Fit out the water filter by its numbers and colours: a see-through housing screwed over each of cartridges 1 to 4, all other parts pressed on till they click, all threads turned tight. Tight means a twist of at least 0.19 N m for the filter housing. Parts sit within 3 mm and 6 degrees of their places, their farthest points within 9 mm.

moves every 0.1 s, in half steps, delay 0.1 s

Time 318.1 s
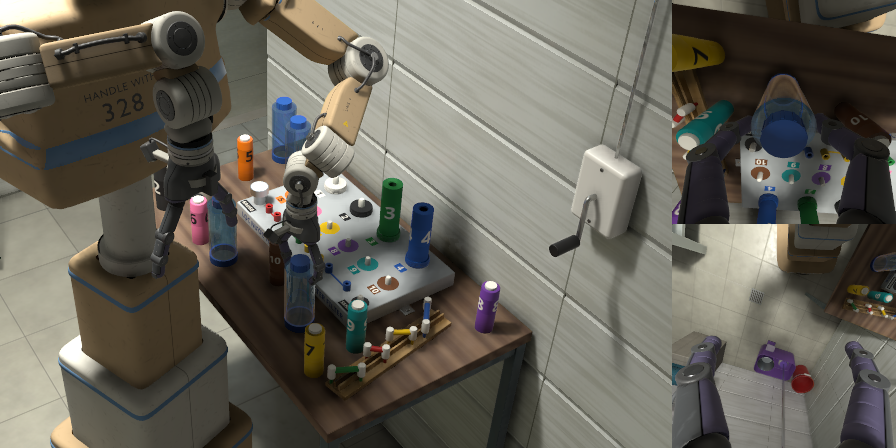C538 R459719515500600500560500580126t500426646i500574647e409644496 L493819620500600500431500572055t500536646i500464646e517726663

L501480502t500474493i500538487
L507458506500498500500t500477494i500535489
L521434514500494500500t500479495i500532491
L536422526500492500500t500480496i500530492e535440522
L554416538500490500500t500481496i500529492e539422538
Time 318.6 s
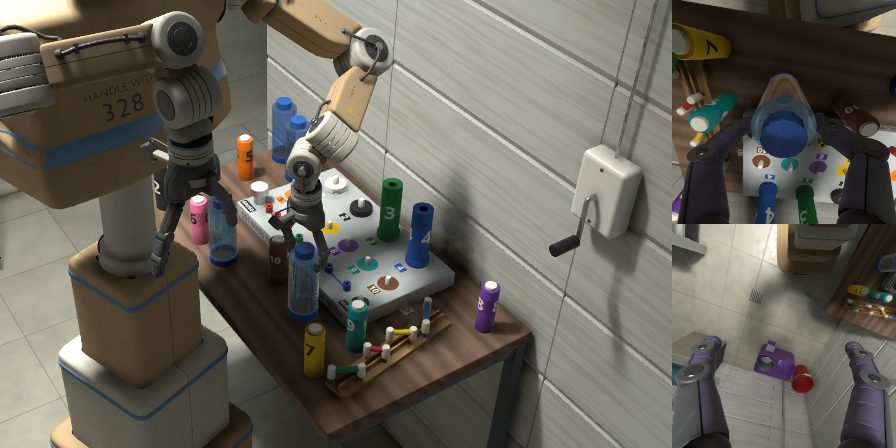C538 R459719515500600500560500580126t500426646i500574647e409644496 L496810622500600500429500571055t500536646i500464647e520723665

L566420547502488501500e536412551
L575424553502488501500t500481496i500528493e522416564
L578430556500490500500e506426568
L580432557500490500500e497434574
L580434555500488500500
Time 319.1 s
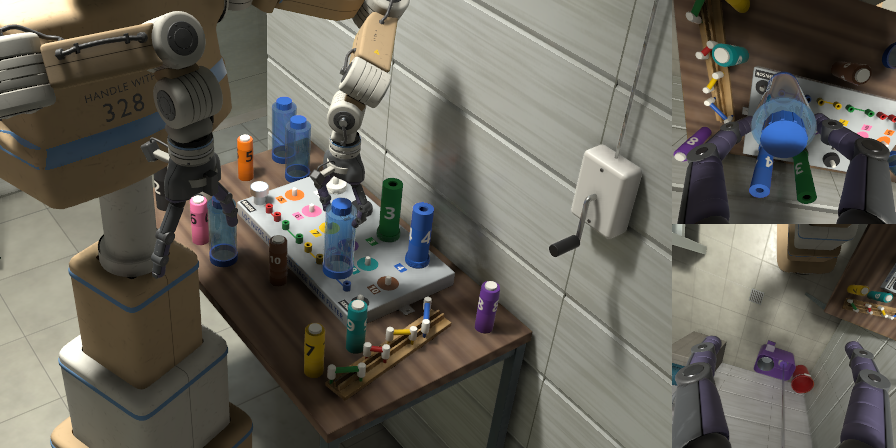C538 R459719516500600500560500580126t500426646i500574647e409644496 L515792634500600500423500564055t500536646i500464647e527702680

L582432556500488500500e486444558
L580434555500488500500e487444546
L578434555502490501500e488450536
L578434555502490501500e488456528
Re504498501 L578436555501488498500e490458520
